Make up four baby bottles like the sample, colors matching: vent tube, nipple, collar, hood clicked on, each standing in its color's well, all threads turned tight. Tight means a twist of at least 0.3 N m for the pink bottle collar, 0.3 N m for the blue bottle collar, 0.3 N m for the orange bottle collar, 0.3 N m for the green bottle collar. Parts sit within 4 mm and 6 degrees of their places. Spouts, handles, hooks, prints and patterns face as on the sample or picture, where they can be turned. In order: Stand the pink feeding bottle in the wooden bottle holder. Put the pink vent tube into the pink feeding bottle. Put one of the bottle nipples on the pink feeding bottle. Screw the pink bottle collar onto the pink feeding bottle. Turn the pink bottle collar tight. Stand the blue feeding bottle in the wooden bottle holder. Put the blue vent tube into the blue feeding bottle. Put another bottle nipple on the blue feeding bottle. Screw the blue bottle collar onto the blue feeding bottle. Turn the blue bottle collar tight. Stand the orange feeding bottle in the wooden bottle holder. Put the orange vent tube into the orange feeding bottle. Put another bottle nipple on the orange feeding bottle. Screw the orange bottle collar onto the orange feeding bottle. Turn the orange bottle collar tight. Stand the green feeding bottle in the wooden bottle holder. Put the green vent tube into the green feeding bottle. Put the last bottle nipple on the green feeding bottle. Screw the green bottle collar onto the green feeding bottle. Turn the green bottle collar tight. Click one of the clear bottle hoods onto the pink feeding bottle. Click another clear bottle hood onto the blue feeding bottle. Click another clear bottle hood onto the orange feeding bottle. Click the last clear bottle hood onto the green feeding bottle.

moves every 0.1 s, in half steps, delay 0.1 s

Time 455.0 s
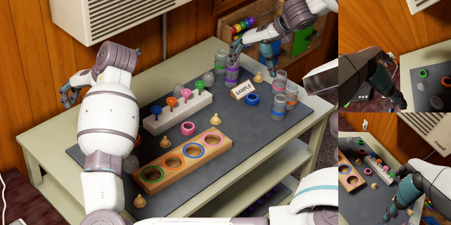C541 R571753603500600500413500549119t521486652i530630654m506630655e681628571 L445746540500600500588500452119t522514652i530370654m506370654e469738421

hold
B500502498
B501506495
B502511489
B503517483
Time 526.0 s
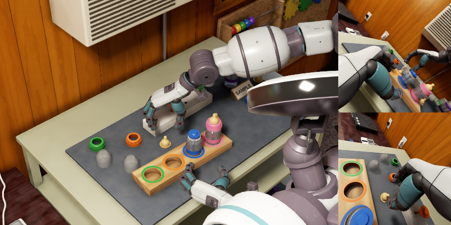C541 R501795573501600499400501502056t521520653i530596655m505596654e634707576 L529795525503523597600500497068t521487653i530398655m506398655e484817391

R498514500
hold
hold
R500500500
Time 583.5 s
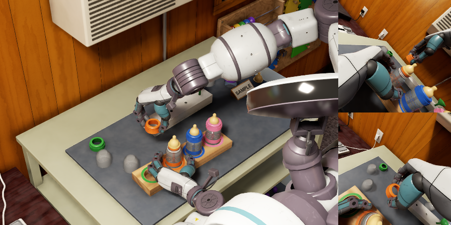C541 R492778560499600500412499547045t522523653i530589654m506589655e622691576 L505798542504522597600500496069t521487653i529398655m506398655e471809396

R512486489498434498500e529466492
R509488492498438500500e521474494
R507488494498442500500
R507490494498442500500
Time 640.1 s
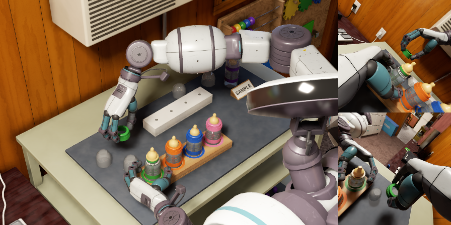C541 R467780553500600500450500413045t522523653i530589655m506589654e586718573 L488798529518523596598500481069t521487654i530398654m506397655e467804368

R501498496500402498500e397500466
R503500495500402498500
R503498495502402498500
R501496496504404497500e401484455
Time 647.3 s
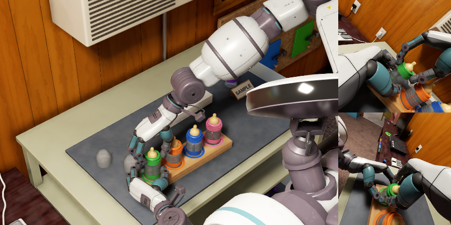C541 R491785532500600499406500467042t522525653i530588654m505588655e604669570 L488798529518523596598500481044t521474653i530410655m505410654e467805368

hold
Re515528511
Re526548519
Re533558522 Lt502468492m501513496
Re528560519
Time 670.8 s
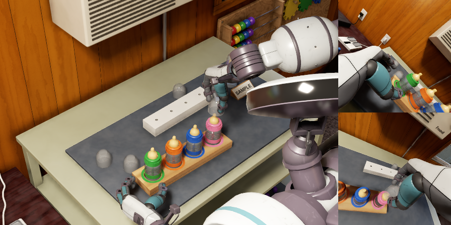C541 R540766571499600500462500592042t521524653i530587655m506587655e662691567 L485793509518523596598500481069t521487653i530398655m506397655e465796346

R494544499503500495500t502527494i499484496m500489496
R496548499t502527494i499484496e482506510
R498540500t502527494i499484496m501488497
R500528500t501519496i500488497m501491497
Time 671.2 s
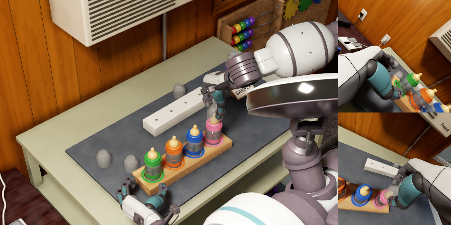C541 R539775571502600501462500592039t522526653i529585654m505586654e658693569 L484794509518523596598500481069t521487653i530398655m506397655e465796346

R502520500
R500516500i500489497
R500514500
hold
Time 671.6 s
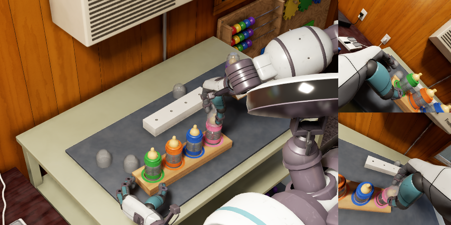C541 R539778571502600501462500592039t522525653i530585654m506585654e658694569 L485793509518523596598500481069t521487653i530398655m506397655e465796346

hold
Rt500521496
Rt500520496
R500504500
R500512500
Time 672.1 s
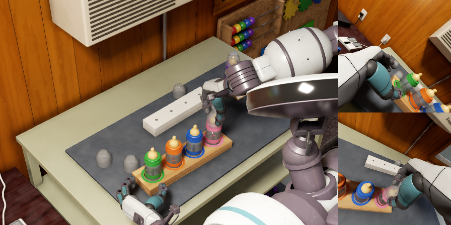C541 R539778571501600501462500592040t522525653i530585654m506586654e658695569 L485794509518523596598500481069t521487653i530398655m506397655e465796346

R500520500t501523495i499488497
R500524500t501526494i499486496m501490497
R502526500t502528493i500484495
Rt502529493i500483496
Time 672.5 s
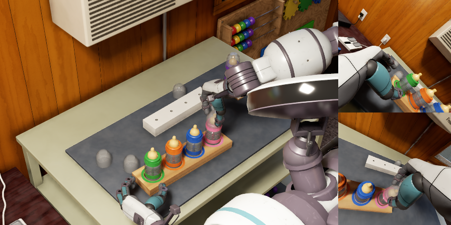C541 R539779571501600502462499592040t522525653i530585654m506586654e657695570 L485793509518522596598500481069t521487653i530398655m506397655e465796346

R502520502
R502508502e502498500
R502494502e502492498
R500484500e508490498
R500478500t502527493i499484495m500489497e504492497
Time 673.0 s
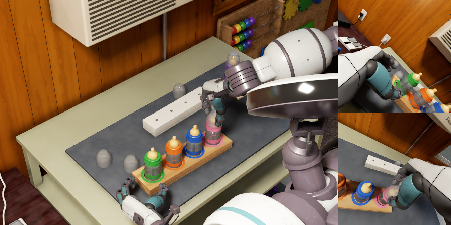C541 R539778571502600501462500592040t522525653i530585655m506586654e658694569 L484794509518523596598500481069t521487653i530398655m506397655e465796346

Rt501520496i499488497m500492498e502492498
hold
hold
hold
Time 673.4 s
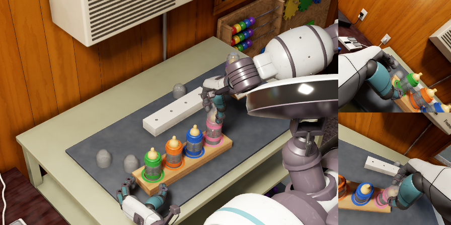C541 R539776571501600501462500592040t522525653i530585655m506586655e658693569 L485794509518523596598500481069t521487653i530398655m506397655e465797346

hold
R500510500t501518497i500490498
R500520498t500508499i500495499m500497499
R500518500t500500499i499500500m500501500
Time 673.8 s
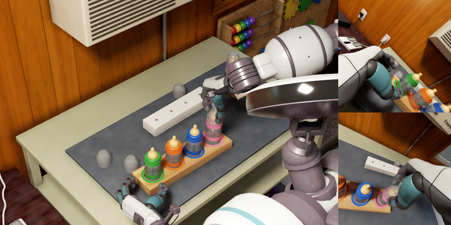C541 R539777571502600501462500592040t522525653i530585655m506586655e658694569 L485793509518523596598500481069t521487653i530398655m506397655e465796346

Rt500499500i500501500
R500500500i500501500m500501500
Ri500501500m500501500
Rt500499500i500502500m500502500
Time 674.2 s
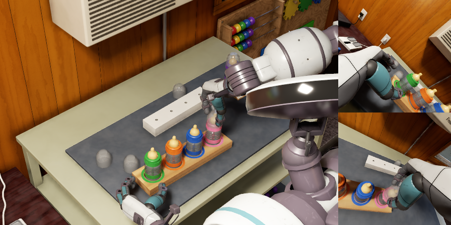C541 R539778571502600501462500592044t522522653i530587655m505588655e658694569 L485793509518523596598500481069t521487653i530398655m506397655e465796346

R500494502t500495500i500507500m500507500
R499458504500502500500t500492500i500513500m500511500
R495422515500506500500t500491500i500512500m500511500e509470494
R483428546500512500500t500491500i500511500m500510500e492468500
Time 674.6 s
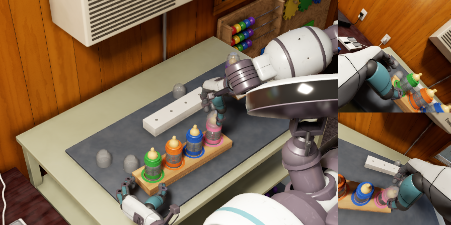C541 R539773572501600501463500593059t521517653i530597655m505597655e659692569 L485794509518523596598500481069t521487653i530398655m506397655e465796346

R470464582500516500500m500507500e471480508
R462506602500518500500t500498500e458492515
R461528608500518500500e448500517
R463540606500520502500t500501500e442506518
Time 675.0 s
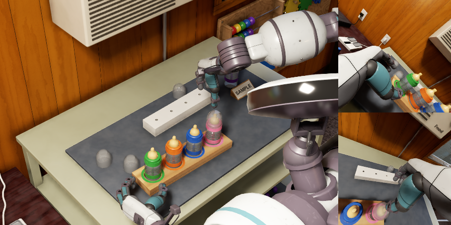C541 R533767589501600500473500596074t521510653i530605655m505605655e651689571 L485793509518523596598500481069t521487653i530398655m506397655e466796346

R464542601500520502500e442512518
R464542601502518502500e438512517
R464544603502518502500e432514516
R462544604502520502500e430514515
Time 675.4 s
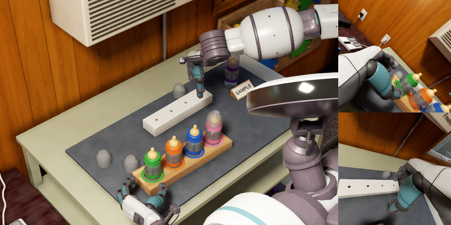C541 R526776610501600500487501599074t521511653i530605655m505605655e638691574 L485794509518523596598500481069t521487653i530398655m506397655e466796346

R464546603502520502500e427520513 Le498498500
R466550601502518502500e425528513
R467554595502518502500e424532510
R473560577502516502500e430532506
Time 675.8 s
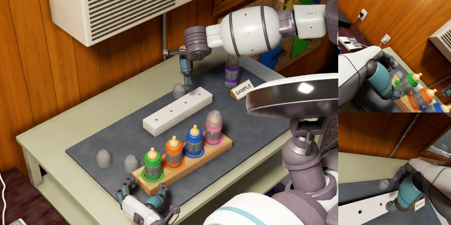C541 R518785631501600499500501600074t521511653i530605655m505605655e622696577 L484793509518523596598500481069t521487653i530398655m506397655e465796346

R481562555502514502500 Le500504500
R490538529
hold
R500494502504502501500
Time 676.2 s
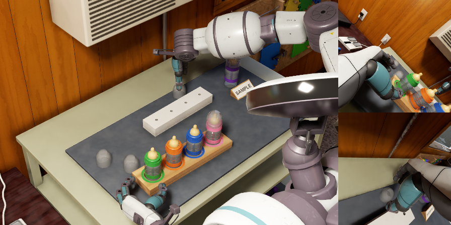C541 R515795641500600499508501600074t521511653i530605655m505605655e615701577 L484794509518523596598500481069t521487653i530398655m506397655e465796346

hold
hold
R500504500
hold
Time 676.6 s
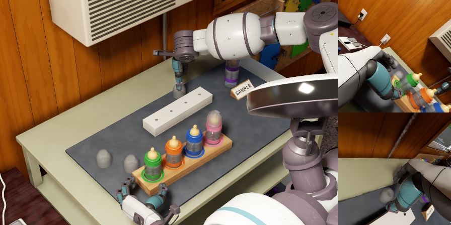C541 R515794641500600501509499600074t521511653i530605655m505605655e614701577 L485794509518523596598500481069t521487653i530398655m506397655e465796346

hold
R500502500
hold
hold
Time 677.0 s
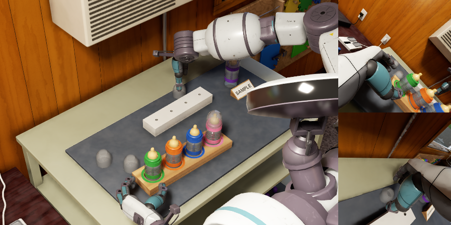C541 R515795641500600501509499600074t521511653i530605655m505605655e614702577 L485793509518523596598500481069t521487653i530398655m506397655e465796346

hold
hold
R496514501t500503500i500497500m500496500
R492530502t500505500i500496500m500495500e484506499
R494544501i500496500m500495500
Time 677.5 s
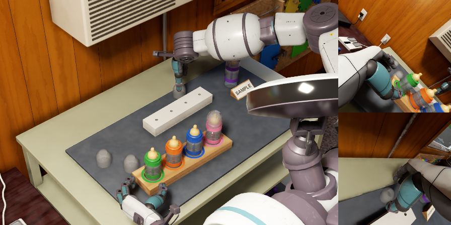C541 R514796641500600501509499600070t521512653i530604655m505603655e613703577 L485793509518523596598500481069t521487653i530398655m506397655e465796346

R496544503t500504500i500495500m500495500
R500536500t500504500i500495500m500494500
R500516500t500504500i500495500m500494500
R500504500t500504500i500494500m500494500
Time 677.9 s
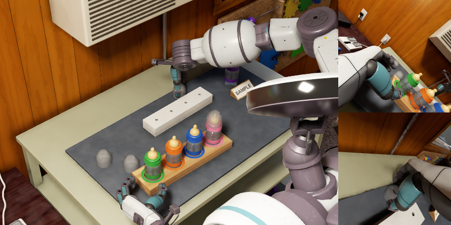C541 R514804642500600500509500600059t522517653i530597655m505596655e611706577 L485794509518523596598500481069t521487653i530398655m506397655e466796346

Rt500504500i500494500m500494500
Rt500504500i500494500m500494500
Rt500504500i500494500m500494500
Rt500504500i500494500m500494500
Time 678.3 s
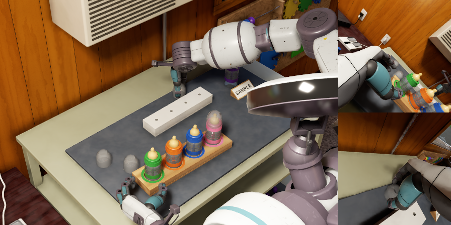C541 R514805642500600501509499600047t522522653i530590655m505589655e611706577 L485794509518523596598500481069t521487653i530398655m506397655e466796346

Rt500499500i500494500m500500499
R500498500t500504499i500498499m500499499
Rt500507499i500498499m500499499
R500498500m500498500
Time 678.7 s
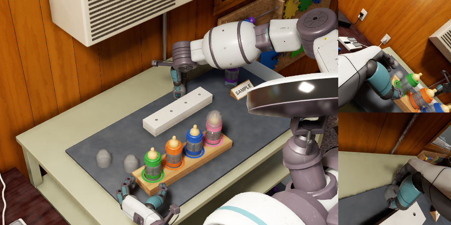C541 R514804642500600501509499600045t521522653i530587655m505587654e611706577 L485794509518523596598500481069t521487653i530398655m506397655e466796346

Ri499497500m500497500
Ri499496499
hold
R499484496
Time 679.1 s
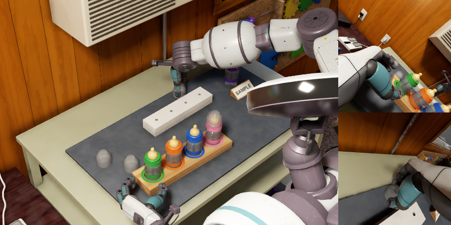C541 R514804642500600501509499600044t521523653i530587655m505587655e611706577 L485794509518523596598500481069t521487653i530398655m506397655e466796346

R500454490
R502428471500498500500e524460499
R507420443e532450497
R510426420
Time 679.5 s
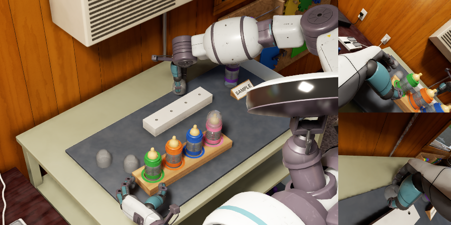C541 R514794638500600501508499600043t521522653i530587654m505586655e616699577 L485794509518523596598500481069t521487653i530398655m506397655e465796346

R511436408
R512452399498498498500e536470495
R511458396e529468494
R511460394498498498500e525474495
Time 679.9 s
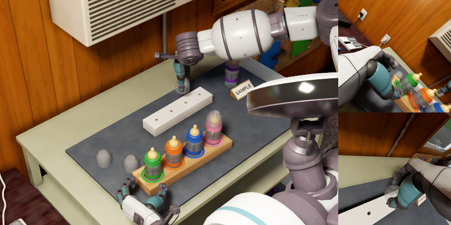C541 R516782618499600501507499600043t521522653i530587654m505586655e624692576 L485793509518523596598500481069t521487653i530398655m506397655e465796346

R511460394e517476494
R511458394e515476495
R513462393498498498500e509476494
R511456394
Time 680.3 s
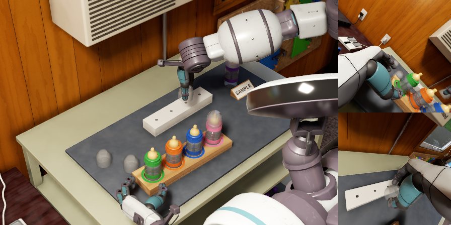C541 R519774596499600501507499600043t521522653i530587654m505586655e628687575 L485794509518523596598500481069t521487653i530398655m506397655e465796346

R513462393
R513462393e493476495
R510466392498498498500e485472495
R510480400e479478496
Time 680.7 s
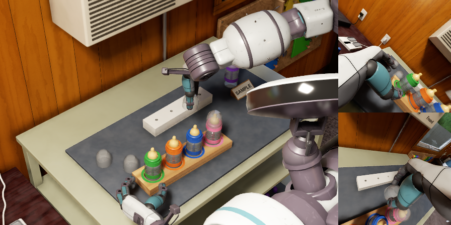C541 R521765574499600501506499600043t521522653i530587654m505586655e627682574 L485794509518523596598500481069t521487653i530398655m506397655e465796346

R509504414
R506516442
R503512473
hold
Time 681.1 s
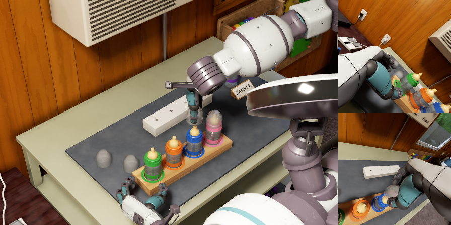C541 R523765559499600501505499600043t521522653i530587654m505586655e623682574 L485794509518523596598500481069t521487653i530398655m506397655e465796346

hold
hold
R498524500500500492500t501512498i500493499m501495498
R498546498500500488500t501521496i500488497m501492497
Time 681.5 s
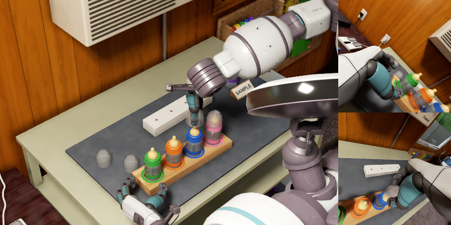C541 R523765559500600500505500600043t521523653i530587654m505586655e622682574 L485793509518523596598500481069t521487653i530398655m506397655e465796346

R498554498t502528494i500483496m501490496e470512504
R500542500t502528494e482514502
R502528500502500500500t502528494i500483496m500489497
R502522500
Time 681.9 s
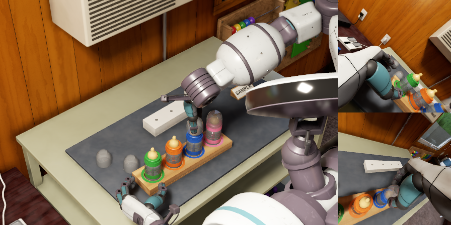C541 R523775559505600500505499600041t521524653i530586654m506586654e617686575 L484794509518523596598500481069t521487653i530398655m506397655e465796346

R500516500t502522495i499487497m500491497
R498516500t502520496i499489497m500492497
hold
hold
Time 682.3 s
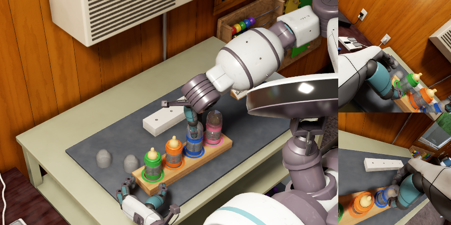C541 R523779559505600501505499600041t521524653i530586655m505586654e616687575 L485794509518523596598500481069t521487653i530398655m506397655e465796346

Rt502522496i500487497
Rt502521496i500488497
R500502500
R500510500
R500518500
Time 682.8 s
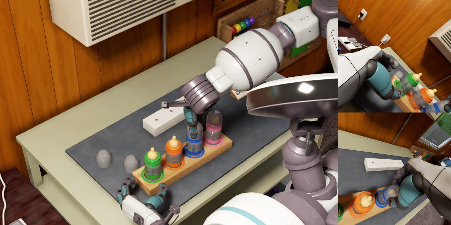C541 R523779559505600501505499600041t521524653i530586654m505586654e616688575 L485794509518523596598500481069t521487653i530398655m506397655e465796346

R502522500t503523495i499487497m501491497
R502524500t503526495i499485497m501490497
R502524500t503529493i499482495
R502522500
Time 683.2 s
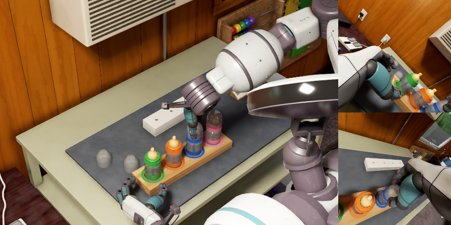C541 R523779559505600501505498600041t521524653i530586654m505586654e616688576 L485793509518522596598500481069t521487653i530398655m506397655e465796346

R502510500e496496499
R502496500
R500486500
R500478500
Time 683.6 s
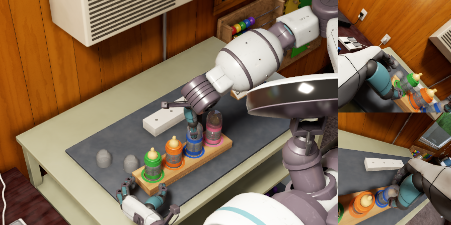C541 R523778559505600501505499600041t521524653i530586654m505586654e617687575 L484794509518523596598500481069t521487653i530398655m506397655e465796346

R500480500t502522496i500486497m501492498
Rt502520496i500488497m501493498
hold
Rt502523495i499486496m500491497
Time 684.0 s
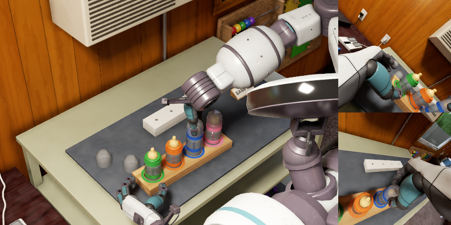C541 R523776559505600501505499600042t521524653i530586654m506586655e617686575 L485793509518523596598500481069t521487653i530398655m506397655e465796346

Rt503526494i499484496m500490497
Rt503529494i499482496
R500506500t501515498i500491498m501495499
R500518500t500499500i501500500m501500500
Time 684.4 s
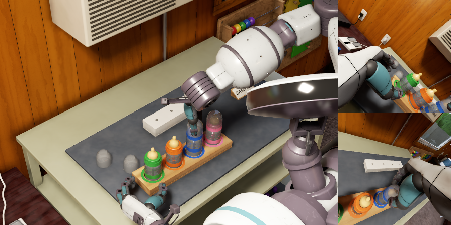C541 R523776559505600501505499600041t521524653i530586655m505586655e617686575 L485793509518523596598500481069t521487653i530398655m506397655e465796346

R500520500i500501500m500501500
R500512500
Rt500500499i500501500m500501500
Rt500499500i500501500m500501500
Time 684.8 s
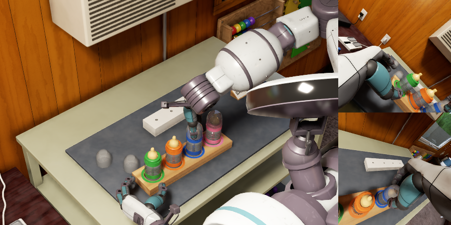C541 R523779559505600501505499600045t521522653i530588655m506588655e617688576 L485794509518523596598500481069t521487653i530398655m506397655e465796346

Rt500496500i500505500m500505500
Rt500494500i499511499m500512499
R496480499t501492500i499513499m500513499e497484496
R487442499500502500500t501491500i500512500m500511500e496464493
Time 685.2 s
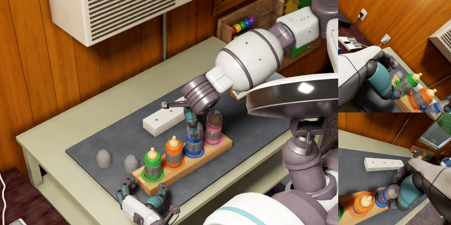C541 R523778559505600501505499600062t521516653i530598654m506599654e616687575 L485794509518523596598500481069t521487653i530398655m506397655e465796346

R462430494500506502500m500506500e472462492
R429458484500512502500t500498500m500503500e423478492
R404492479500514500500i500501500e388494491
R391510478500516500500e377502487
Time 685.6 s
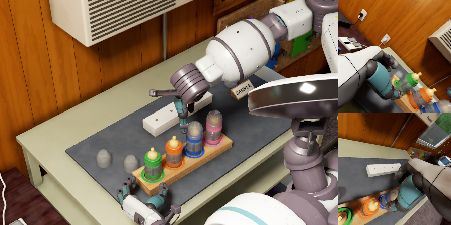C541 R510768556504600501512499599074t521511653i530605655m506605654e603682573 L485793509518523596598500481069t521487653i530398655m506397655e466796346

R394516479500516502500e380512482
R399518476501514504500e385518477
R403526477501514504500e395522475
R406538479501516504500e398530472
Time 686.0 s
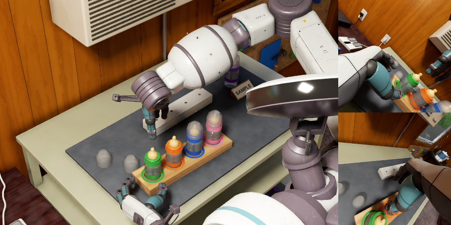C541 R489772552503600501523499597073t521511653i530605655m506605654e579685569 L485794509518523596598500481069t521487653i530398655m506397655e465796346

R415556483501516504500e406542472
R432574486501514504500e421554474
R455584489501514504500e441558482
R476582495501512504500e461554488
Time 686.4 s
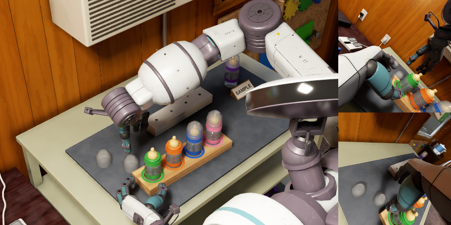C541 R474786549502600501534499594073t521511653i530605655m506605654e562695563 L484794509518523596598500481069t521487653i530398655m506397655e465796346

R490560500501508504500
R498530500
hold
hold
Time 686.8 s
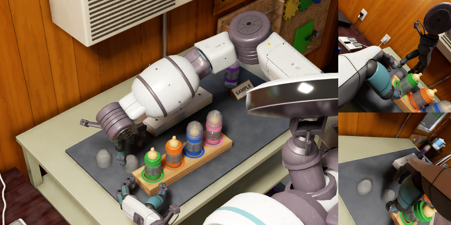C541 R472794549500600501537499593073t521511653i530605655m506605654e559700562 L485794509518523596598500481069t521487653i530398655m506397655e465796346

hold
R500520500t500504500i500497500m500497500
R500540500t500506500i500495500m500495500
R502548500i500495500m500495500
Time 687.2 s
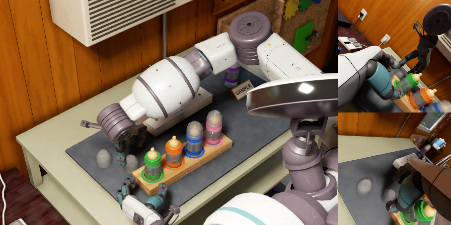C541 R473798548500600501537499593068t521514653i530602655m506602654e559703562 L485794509518523596598500481069t521487653i530398655m506397655e465796346

R500538500t500505500i500495500m500495500
R500524500t500504500i500495500m500495500e491512496
R500514500t500504500i500495500m500495500e491504496
Rt500503500i500495500m500495500
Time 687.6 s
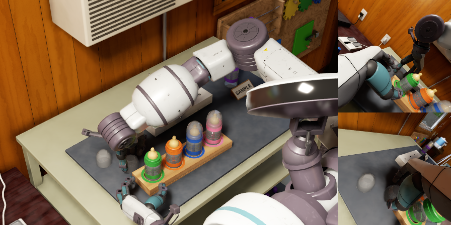C541 R472804549500600501537499593056t522519653i530596655m506596654e558706562 L485794509518523596598500481069t521487653i530398655m506397655e465796346

Rt500504500i500495500m500495500
R500498500t500504500i500495500m500495500
Rt500504500i500495500m500495500
Rt500504500i500495500m500495500
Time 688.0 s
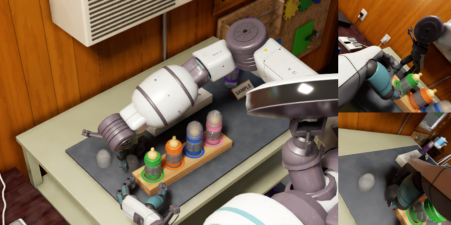C541 R473804549500600501537499593045t522524653i530590655m506590654e558706562 L485793509518523596598500481069t521487653i530398655m506397655e465796346

Rt500504500i500495500m500495500
R500496500t500501500i500499500m501500500
R500472500500494500500t500504499i500498499m500500499
R500444500500488500500t500505499
